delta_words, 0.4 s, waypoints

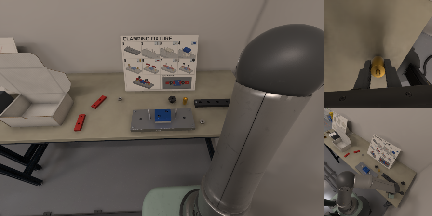R 380 512 380, 0 100 0, 54 0 -84, 23. Camera 547, 0 75 66, 100 0 0

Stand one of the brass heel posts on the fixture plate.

R left 17 up 28 away 2 close 9
